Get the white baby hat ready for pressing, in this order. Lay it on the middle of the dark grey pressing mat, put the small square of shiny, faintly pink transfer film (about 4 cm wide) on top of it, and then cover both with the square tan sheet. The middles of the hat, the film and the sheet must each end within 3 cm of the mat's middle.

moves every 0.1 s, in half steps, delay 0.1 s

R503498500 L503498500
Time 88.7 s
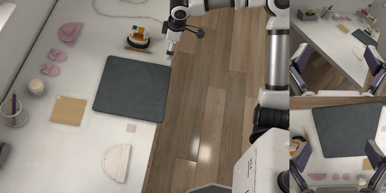C558 R544742458500600500479500402096e620667449 L460755262467507594584457533096e533695203

R503496500 L503494500
R503486500e494486498 L503484500e496488505
R503472500e494470498 L503470500e494474505
R503456500e494456498 L503458500e494460505
R503448500e495450496 L503448500e498452503
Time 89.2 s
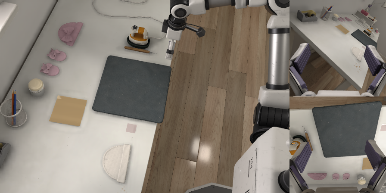C558 R544739458500600500479500402096e620664449 L460753262467507594584457533096e534693202

R503440500e495448494 L501440498e500448503
R503444500e494450495 L501444498e500450503
R503450500e494452498 L503450500e496454505
R503454500e493454500 L503454500e494456505
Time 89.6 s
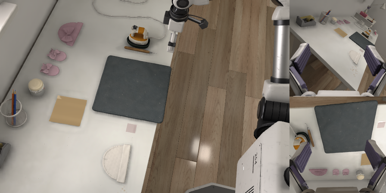C558 R544728458500600500479500402096e620654448 L460742262467507594584457533096e534683202

R502454501e493452500 L502454501e494454505
R502454501e493452500 L503454500e494454505
R503452500e494452498 L503450500e496454505
R503454500e494454498 L503452500e496456505
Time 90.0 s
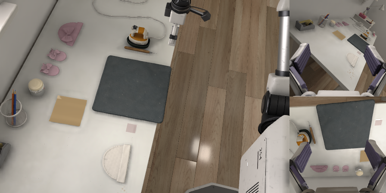C558 R544719458500600500479500402096e620645448 L460733262467507594584457533096e534674202

R503454500e494454498 L503452500e496456505
R503454500e494454498 L503454500e494456505
R503454500e494452498 L503454500e494456505
R503460500e493454500 L503458500e492458507
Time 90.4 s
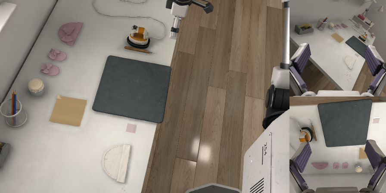C558 R544710458500600500479500402096e620636448 L460724262467507594584457533096e534665202

R503470500e492460504 L503468500e488464509
R503484500 L503482500
hold
R501498498
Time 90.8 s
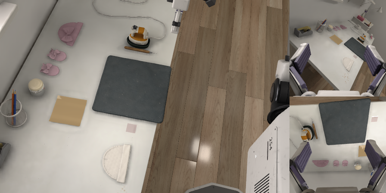C558 R544704458500600500479500402096e620629449 L460718262467507594584457533096e533658203

hold
hold
hold
hold
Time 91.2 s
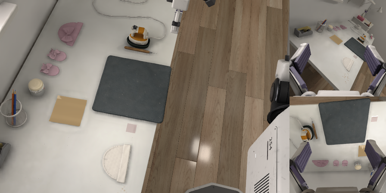C558 R544704458500600500479500402096e620629449 L460718262467507594584457533096e534658202

R502500497
R500502487496502499500
R498504473491504498500
R495506461485506496500
R493508450481508495500 L501498498
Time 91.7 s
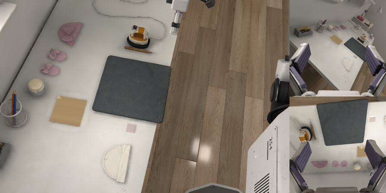C558 R543705456501600497478497403096e619628448 L460718262467507594584457533096e534658202

R490510437475510496500
R486510426472512497500
R482510415469516494500
R476512406465520493500
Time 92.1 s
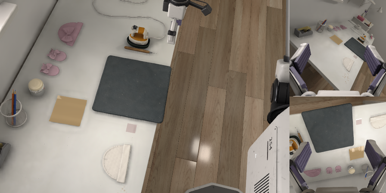C558 R541707444503598482472484405096e613626445 L460718262467507594584457533096e533658202

R470512397462524491500
R464510392459528491500
R458510387457532490500
R452512385457536487500
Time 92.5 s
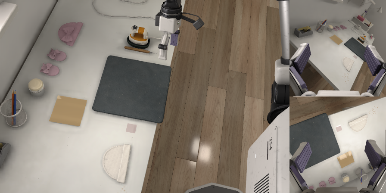C558 R535709425505591460456466417096e602623439 L460718262467507594584457533096e534658202

R443514386457540487500
R435518390458546486500
R429522395461550485500
R424528402462554484500
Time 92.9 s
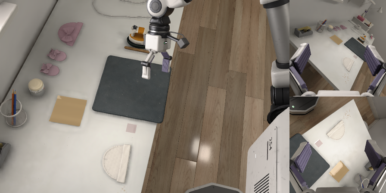C558 R524713403500577436434452443096e587623430 L460718262467507594584457533096e534658202

R421536412465558483500
R421546422467560480500
R423556433471562478500
R424566445477562477500
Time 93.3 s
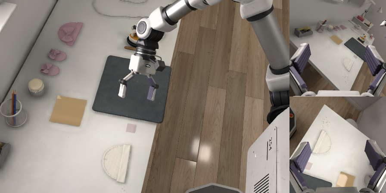C558 R508720384483562424413454482096e571627419 L460718262467507594584457533096e534658202

R430576454480564477500
R440584464483564477500
R449590474488562476500
R461596482491560476500
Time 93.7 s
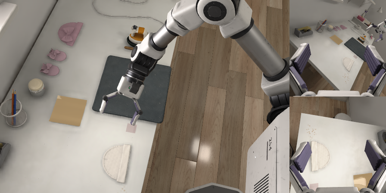C558 R494734374461557427408470525096e556636407 L460718262467507594584457533096e534658202

R473598489494558475500
R484598495495556476500
R493594500500552477500
R503592502501550478500
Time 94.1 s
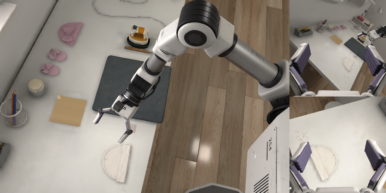C558 R488753371447562442421487559096e545646396 L460718262467507594584457533096e534658202

R512586504501546478500
R518578503502540481500
R521570506503534482500
R521558506504530485500
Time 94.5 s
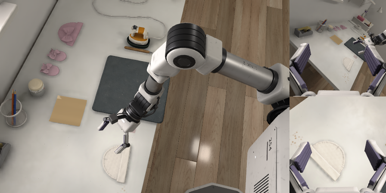C558 R489771371441570460441497581096e539656387 L460718262467507594584457533096e534658202

R521548506504526488500
R520538503503520490500
R516528502503514492500
R512518504501510496500
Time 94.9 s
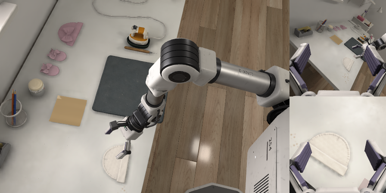C558 R492781372442576472456500590096e537662381 L460718262467507594584457533096e534658202

R508508503
hold
hold
hold
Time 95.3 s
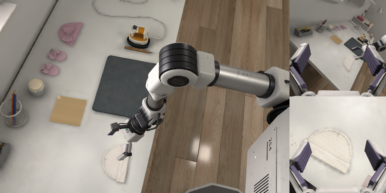C558 R493784373442578475460500592096e536664380 L460718262467507594584457533096e534658202

hold
hold
R504496501
hold
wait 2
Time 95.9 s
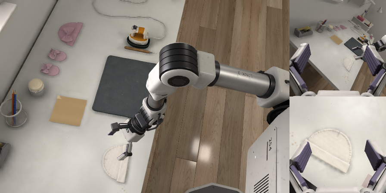C558 R494783372442578475460500592096e536663379 L460718262467507594584457533096e534658202

R502504504500500500460
R499520512500500500460
R495540516500500500460
R493556522500500500460
R493562525500500500474
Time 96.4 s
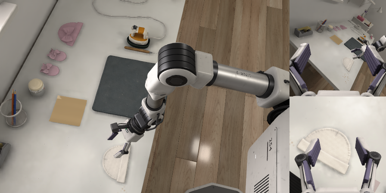C558 R493787374442578475460500592057e535667382 L460718262467507594584457533096e534658202

R496558522
R498550516
R498540509
R502530504
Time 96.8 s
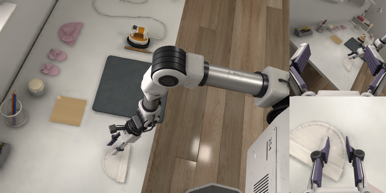C558 R491799378443578474460500592031e533678389 L460718262467507594584457533096e534658202

R503518500
R503510500
hold
R503504502
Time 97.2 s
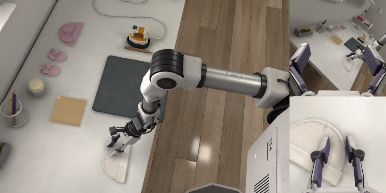C558 R491802378442577474460500592031e532682390 L460718262467507594584457533096e534658202

hold
hold
hold
R503504500503500500469
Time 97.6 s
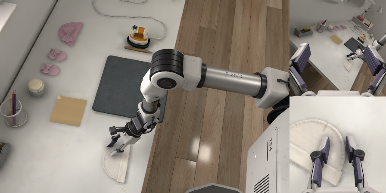C558 R491802378442577474460501592031e532682390 L460718262467507594584457533096e534658202

hold
hold
hold
hold
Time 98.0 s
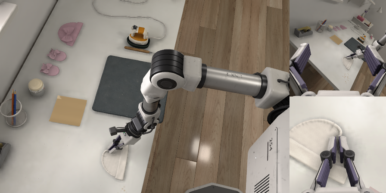C558 R491803378442578475460500592003e532682389 L460718262467507594584457533096e534658202

R502488501
R502466501501500498500
R500434500
R503406500
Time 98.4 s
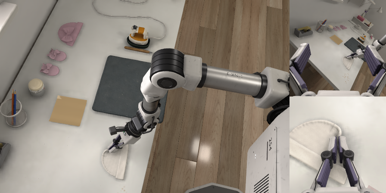C558 R491800378443578475460500592003e532680389 L460718262467507594584457533096e534658202

R504390498
R503384500500500500500
R503390502
R505396506
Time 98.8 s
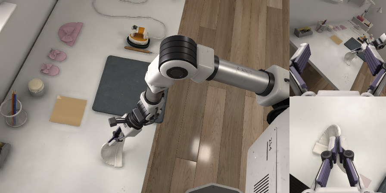C558 R492781378443578476460499592003e537661385 L460718262467507594584457533096e534658202

R512416517
R520436530
R520462530
R512484517
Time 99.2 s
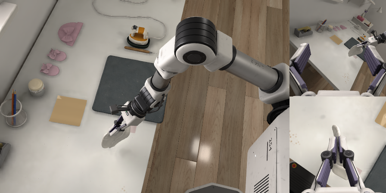C558 R493763381443578476460499592003e545645386 L460718262467507594584457533096e534658202

hold
R503500500
hold
hold
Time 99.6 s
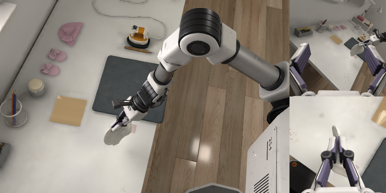C558 R494762383443578476460499592003e546643389 L460718262467507594584457533096e534658202

hold
hold
hold
hold
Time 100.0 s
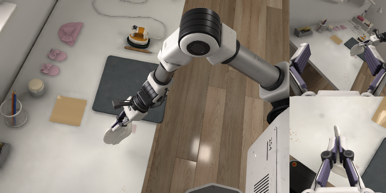C558 R495762383443578476460499592003e546643389 L460718262467507594584457533096e534658202

hold
hold
hold
hold
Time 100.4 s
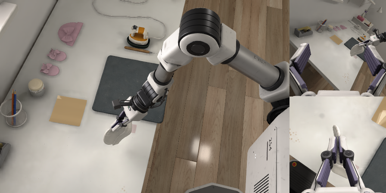C558 R495762383443578476460499592003e546643389 L460718262467507594584457533096e534658202

hold
hold
hold
hold
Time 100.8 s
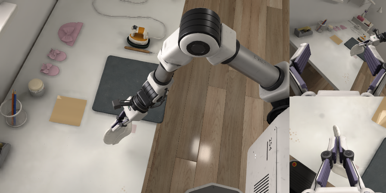C558 R495762383443578476460499592003e546643389 L460718262467507594584457533096e534658202

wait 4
R516500522499502502500
R529502545499506502500
R544506571498508503500
R552506587499510504500
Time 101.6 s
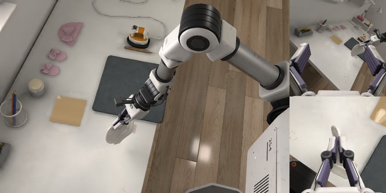C558 R497762386442578476461499592003e547643395 L460718262467507594584457533096e534658202

R560508596499512504500
R560508599499514504500
R558508602498514503500
R553508606499514502500
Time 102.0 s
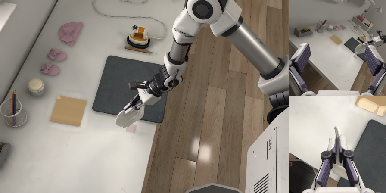C558 R507763404438575479468500595003e557646424 L460718262467507594584457533096e534658202

R545510610500512503500
R532512613500512503500
R514516617500510503500
R500520616499508502500
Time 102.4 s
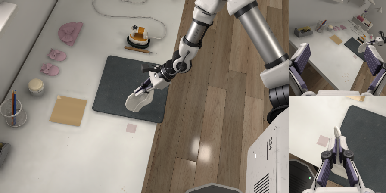C558 R515766425434574483476500597003e578654452 L460718262467507594584457533096e534658202

R488532611
R483546605503504500500
R481564594
R484578581
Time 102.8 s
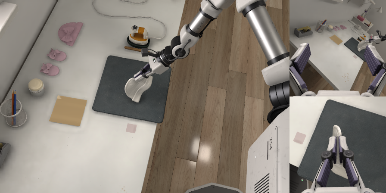C558 R514772446433573485479501598003e589664462 L460718262467507594584457533096e534658202

R489582564
R490582553
R491572541
R493562532
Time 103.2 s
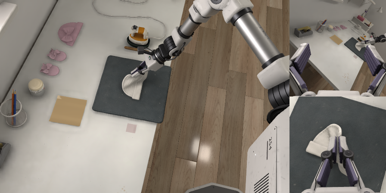C558 R511788460433573486479500598003e579676461 L460718262467507594584457533096e534658202

R497548523
R498536516
R498518509
R500506503 L503498500
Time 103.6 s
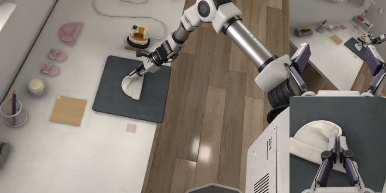C558 R510798465433573486479500598003e572685459 L460718262467507594584457533096e534658202

hold
hold
R500500500500500500535
hold
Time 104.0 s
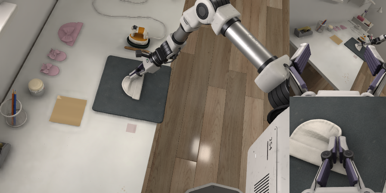C558 R510799466433573486480500598003e572686458 L460718262467507594584457533096e534658202

hold
R502500497
R502496497
R502478497
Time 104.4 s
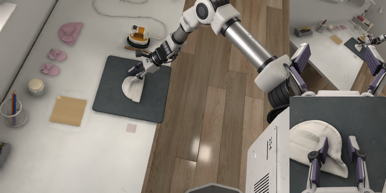C558 R510799466433573486480500598038e572686458 L460718262467507594584457533096e534658202

R502456494
R503438472
R507436448500502497490
R510456417
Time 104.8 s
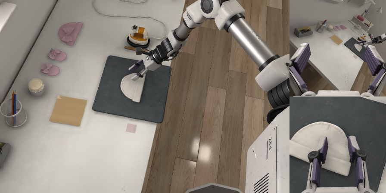C558 R510792464433573486480500598038e576680460 L460718262467507594584457533096e534658202

R511480400500502497500
R514498390501502496500
R514504393501504496500
R517508392501504496500
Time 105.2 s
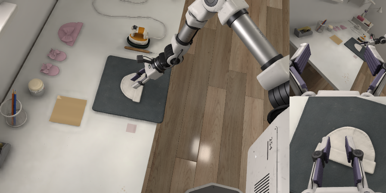C558 R512787446435575488482500598028e573672456 L460718262467507594584457533096e534658202

R517508392500504497500
R516506397498502496500
R515506401498502496500
R511506413500502497500
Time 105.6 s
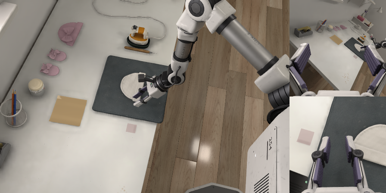C558 R515789425437577490484500599028e559670443 L460718262467507594584457533096e534658202

R511506423
R510504437498500499500
R508502453498500499500
R505502474
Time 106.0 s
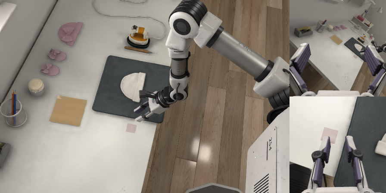C558 R517790410438578491486500599028e546670427 L460718262467507594584457533096e534658202

hold
R503500500
hold
hold
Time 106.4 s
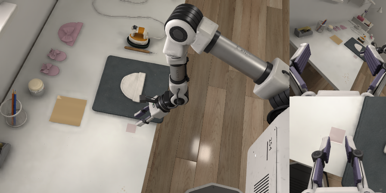C558 R517790406438578491486500599028e544670422 L460718262467507594584457533096e534658202

R493508500
R478526496500502500500
R469542491
R467548490502502501500
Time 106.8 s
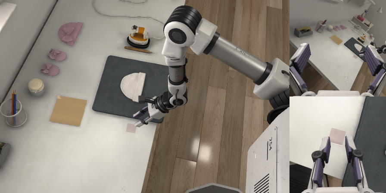C558 R515792406438578491486500599028e542672420 L460718262467507594584457533096e534658202

R478544493500502503500
R490530497
R497510500
R502496501500502500500
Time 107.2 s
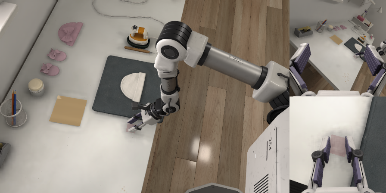C558 R510801404437578492487500599028e538681414 L460718262467507594584457533096e534658202

hold
R502498501500500500500
hold
hold
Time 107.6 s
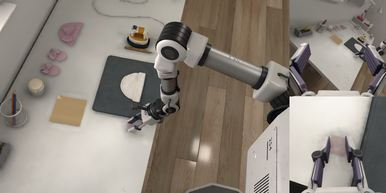C558 R510801404437578492488500599028e538680414 L460718262467507594584457533096e534658202

hold
hold
R503500500
hold
R502502501
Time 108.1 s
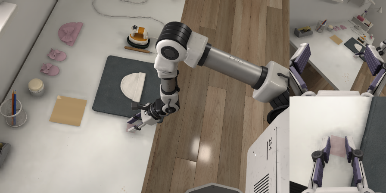C558 R510801404437578492488500599028e538681414 L460718262467507594584457533096e534658202

R502504501
R503506502
R503506502
R502506501
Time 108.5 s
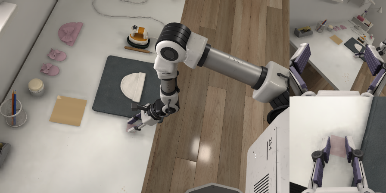C558 R510802404437578492488500599028e538681414 L460718262467507594584457533096e534658202

R502504501
R502502501
R502502501
hold
hold
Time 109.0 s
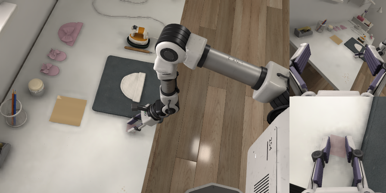C558 R510803404437577492488500599028e537682414 L460718262467507594584457533096e534658202

R502502501500500500490
R502502501500500500490
R503502500500500500490
R503502500500500500493
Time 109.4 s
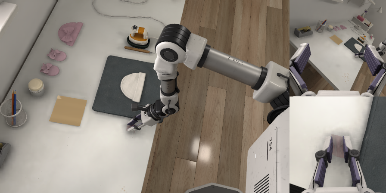C558 R510803404437577492488500599019e537683414 L460718262467507594584457533096e534658202

hold
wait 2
R503500502
R503486502
R502470504
